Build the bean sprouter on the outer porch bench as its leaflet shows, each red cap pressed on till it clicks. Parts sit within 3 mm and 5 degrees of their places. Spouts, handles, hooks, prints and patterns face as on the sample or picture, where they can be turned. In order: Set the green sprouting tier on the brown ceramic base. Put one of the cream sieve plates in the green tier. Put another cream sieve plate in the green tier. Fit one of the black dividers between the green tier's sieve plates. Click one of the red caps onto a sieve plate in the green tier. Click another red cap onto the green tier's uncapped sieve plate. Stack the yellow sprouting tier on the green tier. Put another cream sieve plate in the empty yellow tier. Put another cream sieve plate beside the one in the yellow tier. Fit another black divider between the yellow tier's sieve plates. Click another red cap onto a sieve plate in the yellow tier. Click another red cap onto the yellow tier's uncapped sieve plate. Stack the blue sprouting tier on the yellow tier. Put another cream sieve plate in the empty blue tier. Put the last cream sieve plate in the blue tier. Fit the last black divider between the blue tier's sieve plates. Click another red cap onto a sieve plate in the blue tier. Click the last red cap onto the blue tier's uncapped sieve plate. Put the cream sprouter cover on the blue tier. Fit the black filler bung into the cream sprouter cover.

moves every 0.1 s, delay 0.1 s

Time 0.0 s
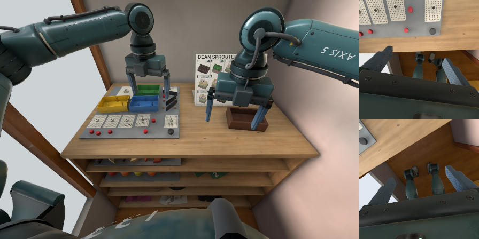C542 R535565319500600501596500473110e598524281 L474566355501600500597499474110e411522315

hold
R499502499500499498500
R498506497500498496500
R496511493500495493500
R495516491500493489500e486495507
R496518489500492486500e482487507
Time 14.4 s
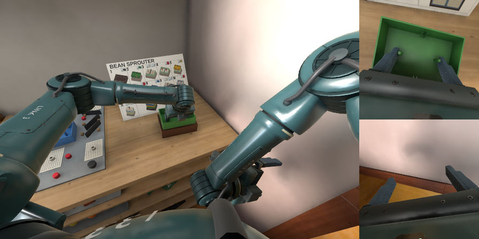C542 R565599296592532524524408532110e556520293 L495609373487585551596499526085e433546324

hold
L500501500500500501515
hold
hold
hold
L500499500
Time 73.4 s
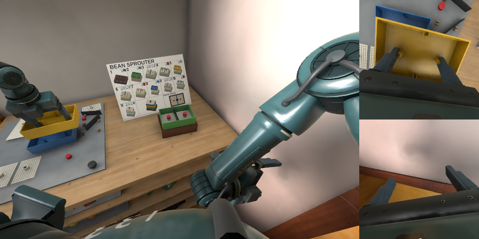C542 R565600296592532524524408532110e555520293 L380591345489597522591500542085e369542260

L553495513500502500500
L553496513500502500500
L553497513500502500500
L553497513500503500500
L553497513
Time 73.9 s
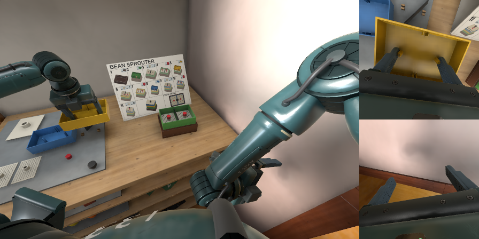C542 R565600296592532524524408532110e555520293 L412589353490597523592501538085e374538278

L553497513500502499500
L553498513500502499500
L553498513500503500500e528492536
L553498513e531491535
L553498513501502500500e535493534
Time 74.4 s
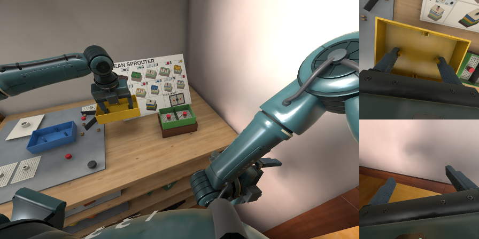C542 R565599296592532524524408532110e555519293 L441587360491597523594500534085e387534298

L553500513501502500500e538494532
L553501513500502500500
L553500513500503499500
L554501512
L553502512500502500500
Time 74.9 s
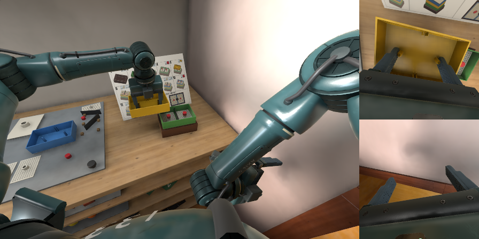C542 R565599296592532524524408532110e555519292 L470587367492597523595500531085e408531315

L550503512500502500500
L543505510501502499500e539499512
L534505508501502499500
L523504506
L514505503
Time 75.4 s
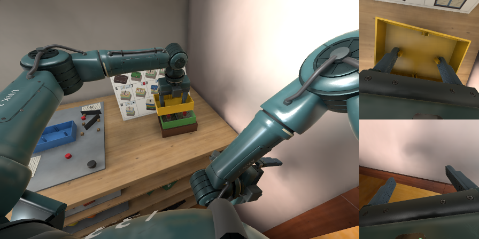C542 R565599296592532524524408532110e555519293 L493589373493597524596500527085e430532324

hold
L501501500
hold
hold
L500505500
L500511500
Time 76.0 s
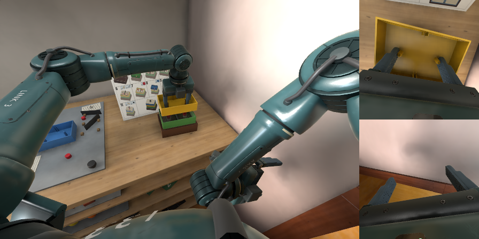C542 R565599296592532524524408532110e555519292 L496590373493597524596500527085e434533324

L500515499500501500500
L501515499
L500513500
L500509500
L500506500501500499500
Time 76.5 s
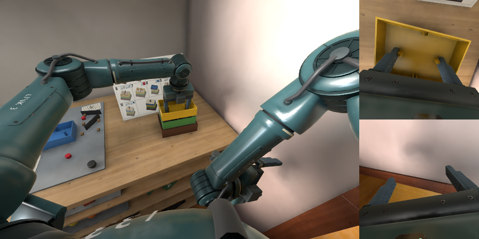C542 R565599296592532524524408532110e555519292 L496597373494597524596500527085e434536324

L500506500
L500504500500500500500
hold
hold
hold
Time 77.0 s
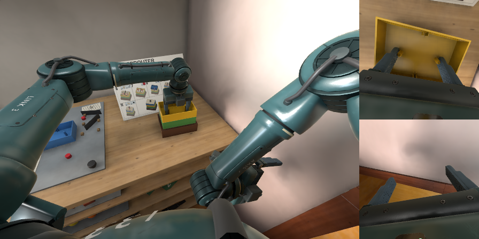C542 R565599296592532524524408532110e555519293 L496599373495597524596499527085e434537325

L500501500500500501515
hold
hold
hold
L500496500
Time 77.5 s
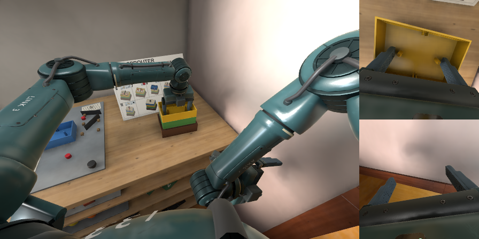C542 R565599296592532524524408532110e555519292 L496600373494597524596499527100e434538324

L500490500
L500478500
L499463500
L488463495e487479496
L469478486499499499500
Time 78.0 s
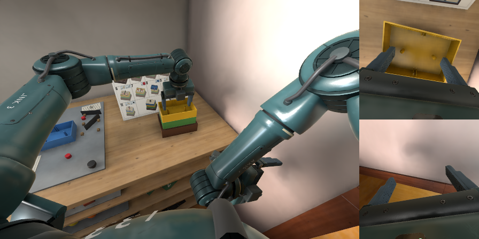C542 R565599296592532524524408532110e555519292 L496590373494597524596499526100e434534324

L454494481497499499460
L449502479497499499460
L449505479497498500460
L449506478497498500460
L450507479497499499460
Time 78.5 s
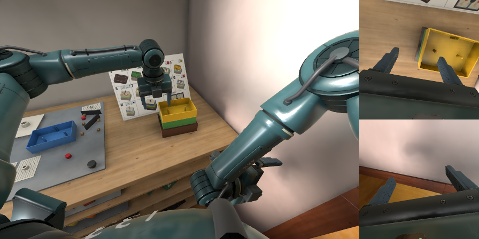C542 R565599296592532524524408532110e555519292 L473586363495598521596499529081e410531317

L450508479497499499460e457504469
L450509479497499500467e462504468
L450509478497498500500e463506464
L450509478497498500500
L450509479497499499500
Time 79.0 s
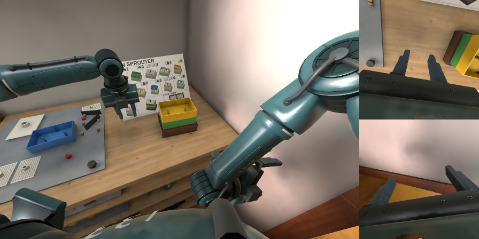C542 R565599296592532524524408532110e555519293 L446590351496599516595499531036e388535299

L450510479497499499500
L450510478497499500500
L450510478497499500500
L450510478497498500500
L451510479497498499500
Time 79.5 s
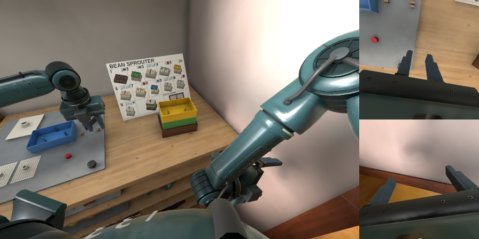C542 R565599296592532524524408532110e555519292 L419595339497599511594499533030e373539276

L451511479497499499500
L451511479497499499500
L450511478497499500500e496505464
L451512478497498500500e498506469
L451513479e499504470
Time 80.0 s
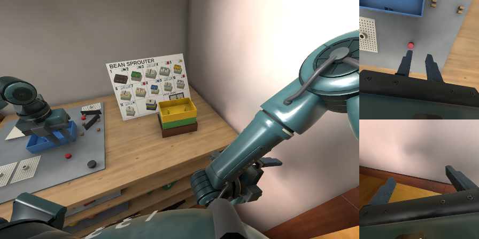C542 R565599296592532524524408532110e555519292 L392601328499600506594499535030e368541254

L452513480498499499500e500501475
L452514479497499499500e501503480
L457514481497499499500
L464513485498499500500
L475511489
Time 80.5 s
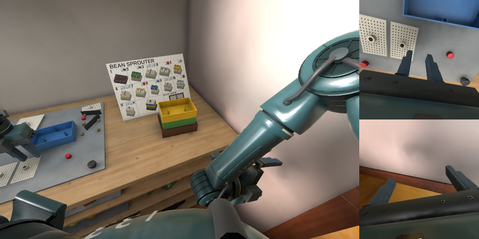C542 R566599296592532524524408532110e555519293 L366608316500600501593499537030e368543242

L485509493499499500500
L492506497
hold
hold
L500500500
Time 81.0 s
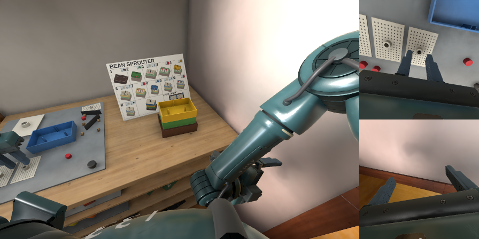C542 R565599296592532524524408532110e555519293 L358613313500600500592500538030e368543241

hold
L500502500
L500505500
L500510500
L501514501
L501514501
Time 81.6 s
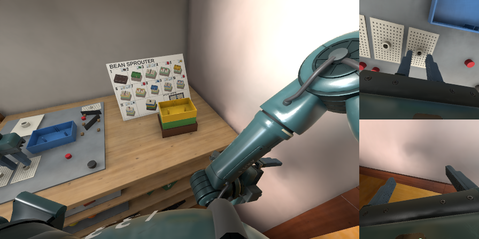C542 R565599296592532524524408532110e555519293 L358615313500600500592500539030e368543241

L500510501
L500505500
hold
hold
L500500499500500500480
hold
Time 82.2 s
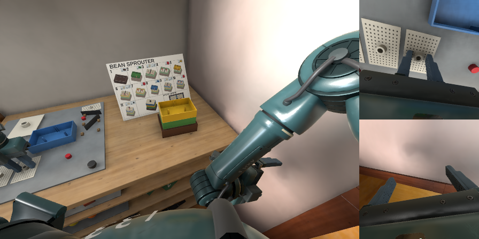C542 R565599296592532524524408532110e555519293 L358619313500600500592500538030e368543243

hold
hold
hold
hold
L500499500
L500493501
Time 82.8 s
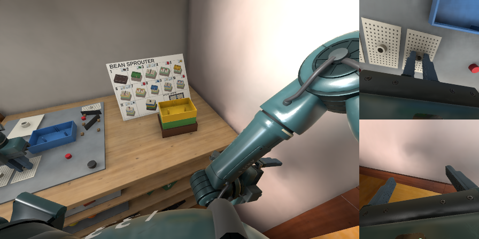C542 R565599296592532524524408532110e555519293 L358619313500600500592500538016e368543242

L503487502
L517482507
L532480513500501500500e500502505
L542481518
L547483520500501500500
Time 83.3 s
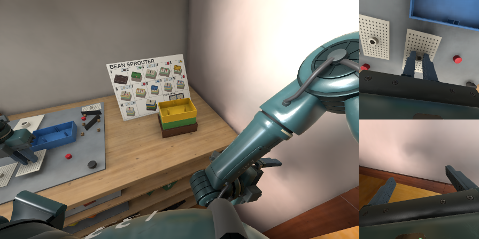C542 R566599296592532524524408532110e555520293 L368612317500600500593500538016e368543243

L548486520
L549487521500502500500
L549487521
L549487521500501500500
L549488521500501500500
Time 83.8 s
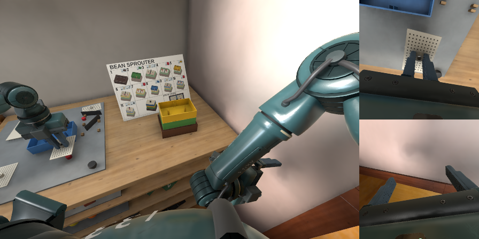C542 R565600296592532524524408532110e555520293 L394604328500600500593500536016e368542257

L549489520
L550489521500501500500
L550489521500502500500
L550489521
L549489521501501499500
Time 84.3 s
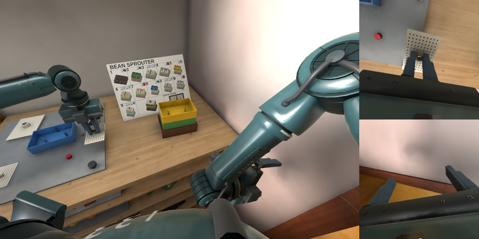C542 R565600296592532524524408532110e555520293 L421598340499600499594501534016e374539279

L550489521501501499500
L550490521500502499500
L550491521e534491539
L550491521500501500500
L550490521501501500500
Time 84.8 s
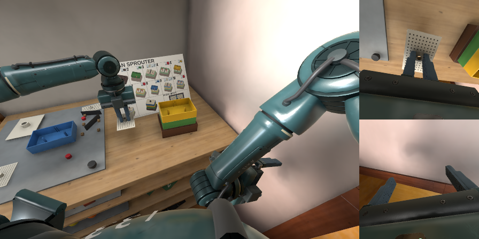C542 R565599296592532524524408532110e555519293 L448592351500600499595500532016e390535301

L551491521
L550492521500502500500
L550492521
L550493520e548494521
L550494520501501499500e549493517
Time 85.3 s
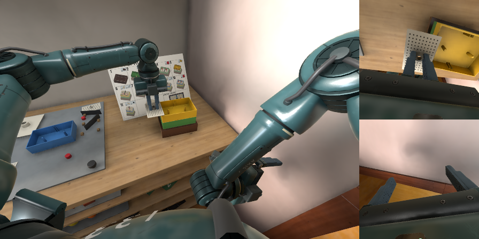C542 R565599296592532524524408532110e555519292 L476587363499600499596501529016e413532318

L550495521501502499500
L549497520
L542500517500501500500
L533503513
L521505509
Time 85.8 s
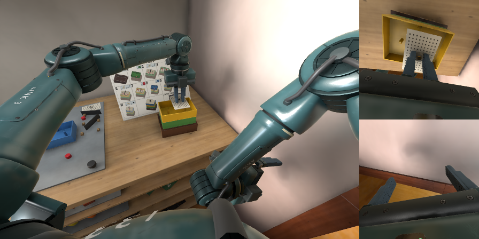C542 R565599296592532524524408532110e555519292 L500585373500600499596501527016e442531325

L512506506
L505504503
hold
hold
hold
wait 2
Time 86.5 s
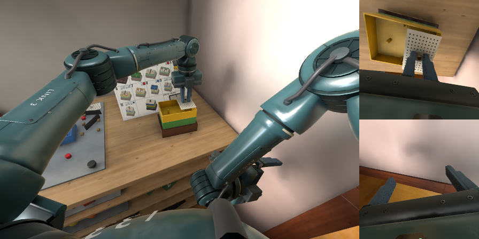C542 R565599296592532524524408532110e555519292 L505587375500600500596500527016e450533325

L499499500
hold
L499500500
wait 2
L500504501
L500508501
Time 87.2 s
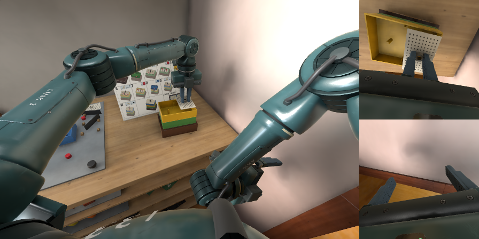C542 R565599296592532524524408532110e555519292 L505587376500600500596500527016e450533325

L500510501
L500510500500500499500
L501510500
L500511500
L500514500
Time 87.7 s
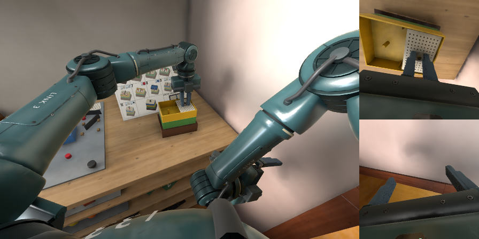C542 R565599296592532524524408532110e555519292 L505593376501600500596499527016e450535325

L500517500
L500515500
L500511500
L500506500
hold
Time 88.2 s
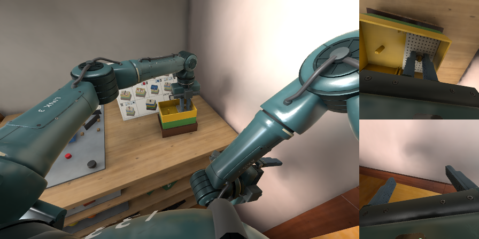C542 R565599296592532524524408532110e555519293 L505599376501600500596500527016e450539325

hold
hold
hold
hold
L500503500500500500510
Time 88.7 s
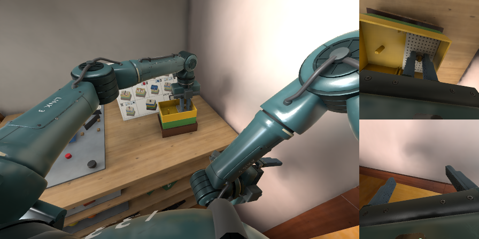C542 R565599296592532524524408532110e555519293 L505599376501600500596500527016e450539325

hold
hold
hold
hold
L501497500e502494499
L500490500
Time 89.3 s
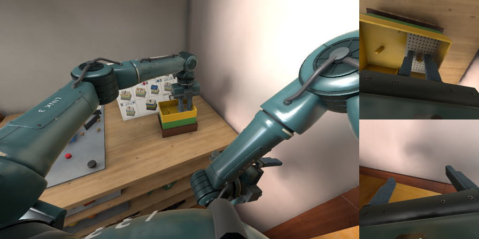C542 R565599296592532524524408532110e555519293 L505600376500600500596500527026e450539325

L499477500
L496464499
L484467493
L465482485500499501504
L452496481
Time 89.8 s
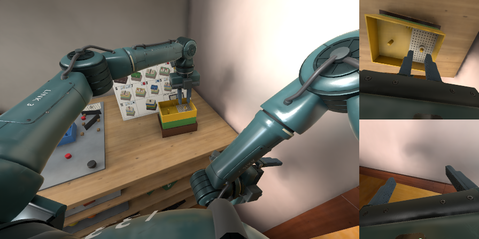C542 R565599296592532524524408532110e555519293 L502587375501600500596499527026e446532325

L448501480500499500500e440497489
L449503480e444496485
L449504479500499500500e449500483
L450505479
L449505479499499500500
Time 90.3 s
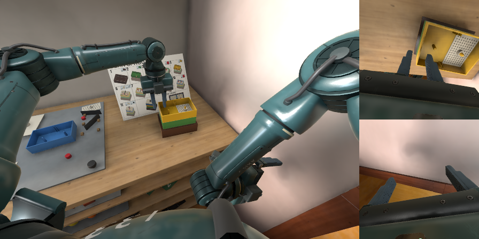C542 R565599296592532524524408532110e555519293 L476587363501600501596499529030e415531319

L450505479499499501500
L450505479500499501500
L450505480500499500500
L450506480499499500500
L450506479499499500500
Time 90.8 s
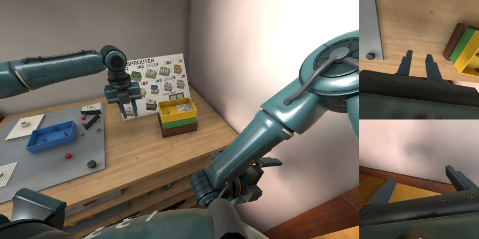C542 R565599296592532524524408532110e555519292 L448590352501600501595499531030e391534303

L450506479
L450506479500499501500
L451507479500498501500
L451507480
L450507480499499500500
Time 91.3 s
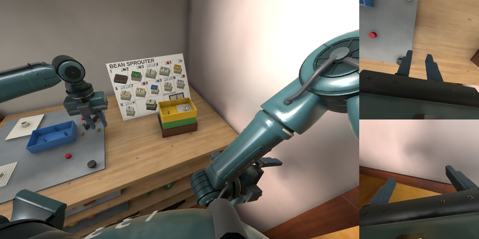C542 R565599296592532524524408532110e555519292 L421593340500600501595500533030e375538281

L450507479499499500500
L450507479
Re499500500 L451507479500499500500e493508462
L451507479
L451508480500499500500
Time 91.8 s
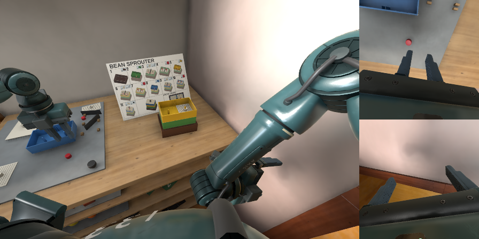C542 R565599296592532524524408532110e555519293 L394597329501600500594500534030e368541259

L451508479
L451508480500499501500
L451508480e501504478
L451508480499499500500e501504482
L452509479500498500500e501502486
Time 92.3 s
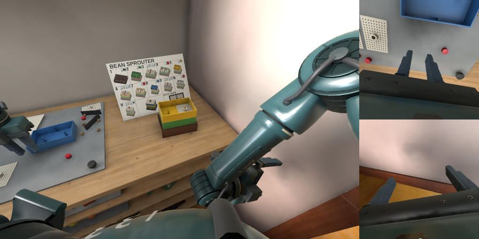C542 R565599296592532524524408532110e555519293 L367601318500600500594500535030e368544243

L452509479500498500500e502503487
L451509480
L452511481
L453512480500499500500
L458511483
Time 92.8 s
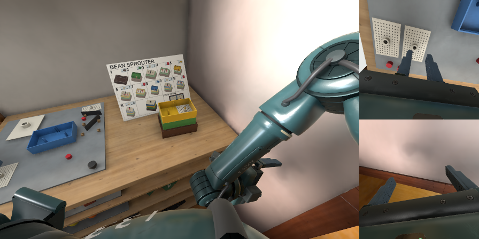C542 R566600296592532524524408532110e555520293 L341607306500600500593500537030e369545238

L465511486
L476509491
L485507494
L492504497
hold
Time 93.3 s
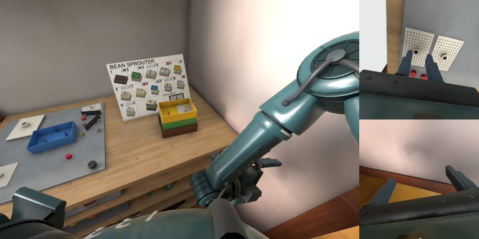C542 R565599296592532524524408532110e555520293 L324612299500600500592500538030e368545241

hold
hold
L500500500500499500500
L500501500
L500504499
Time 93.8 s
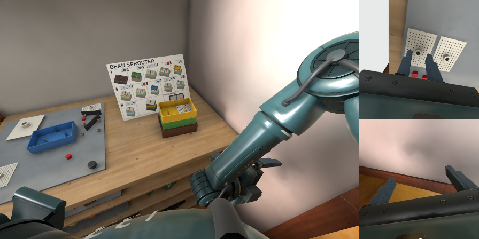C542 R565599296592532524524408532110e555520293 L323613299500600500592500539030e368545241

L500508499
L500513498e500506500
L500515498500501500500
L499511499
L499507500
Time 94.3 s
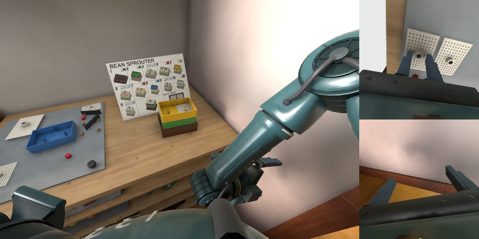C542 R565599296592532524524408532110e555519292 L323617298500600500592500538030e368546241

hold
hold
L500500500500500500480
hold
hold
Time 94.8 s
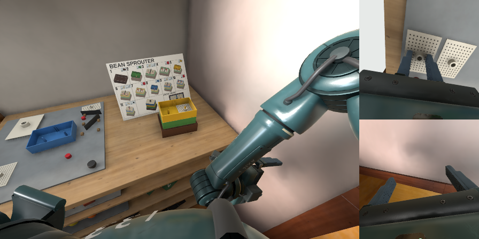C542 R565599296592532524524408532110e555519292 L323619298500600500592500538026e368547241

hold
hold
L501495501
L502488501
L512483504
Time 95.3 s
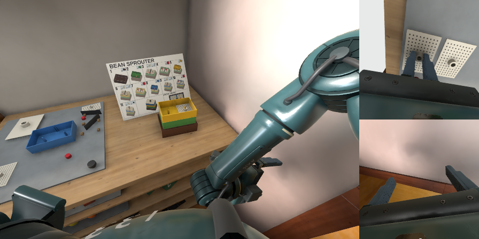C542 R565599296592532524524408532110e555519292 L323618298500600500592500538016e368547241

L528481511
L541482518500501500500
L547485521
L550487521500501500500e500501500
L550487522500501500500
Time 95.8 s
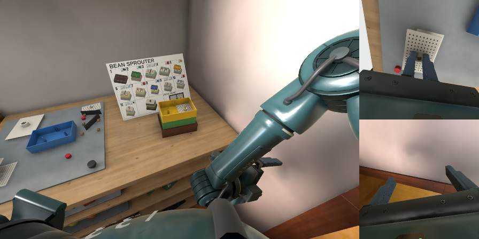C542 R565599296592532524524408532110e555519292 L339609305500600500593500537016e369544237

L550488522500501500500
L550489522
L550490523500501499500
L551490523500502499500
L551490523e499498525
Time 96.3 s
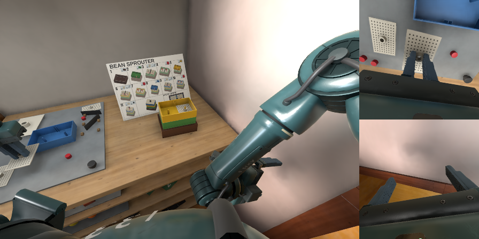C542 R565599296592532524524408532110e555519293 L367603318500600500593500536016e368543243

L551490522500501500500e501500530
L551490522
L550490523500501500500
L550491523
L551491523500501500500
